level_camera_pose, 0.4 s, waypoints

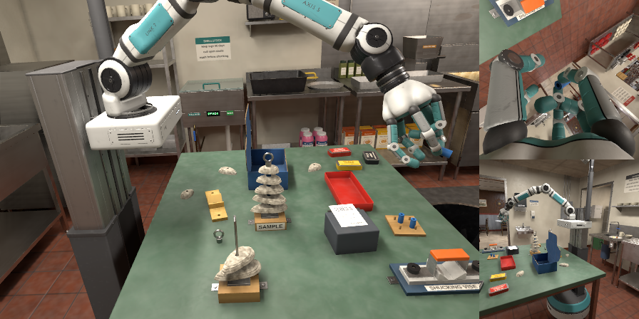R 382 264 597, 44 78 -45, 16 -56 -81, 40, tips 0 -49 146, 11 -6 143, -12 -17 93, -10 10 143, -47 -15 147. Base. Camera 633, -2 41 91, 100 5 0
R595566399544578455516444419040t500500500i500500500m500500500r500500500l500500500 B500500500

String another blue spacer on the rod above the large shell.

R571569400531578445564441452025t500500501i489506493m500501500r509492493l500499500
